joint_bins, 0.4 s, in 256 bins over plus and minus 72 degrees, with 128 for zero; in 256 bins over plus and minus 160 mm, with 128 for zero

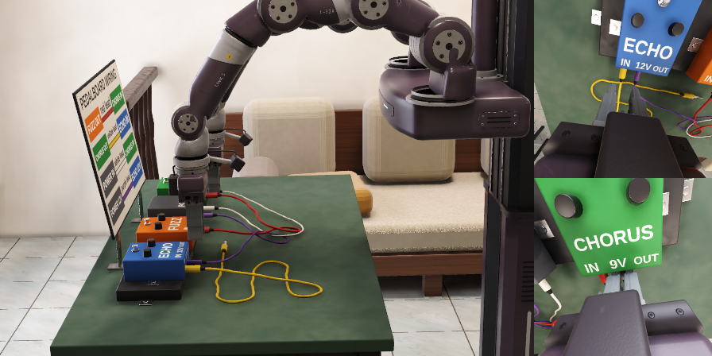R joints 11 82 -1 68 0 31 -11, 548 -280 49, 1 0 -100, 1 -100 0, 9. L joints 5 60 18 68 -1 35 -4, 541 229 120, -1 1 -100, 0 -100 -1, 24. Torso joints 847. Base. Camera 354 1849 703, 3 -96 -28, -100 -2 -3

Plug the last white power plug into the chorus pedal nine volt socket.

128 122 129 133 127 128 129 55 138 119 134 139 130 120 116 99 128 128 128 128
